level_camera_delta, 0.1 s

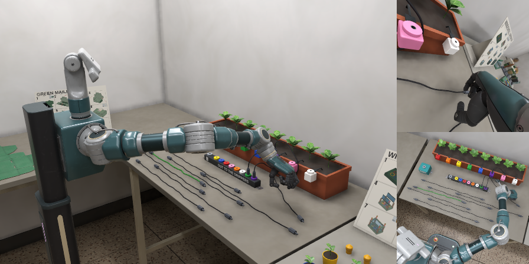R 298 755 1341, -7 98 -18, 96 1 -28, 17, tips 17 25 107, 17 69 108, 6 44 74, -10 40 66, -21 39 60. Base. Camera 836, -1 35 94, 100 4 0

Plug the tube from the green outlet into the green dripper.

R515501471482481502501t501501499i500499500m500500500r500500500l500500500 B500500500
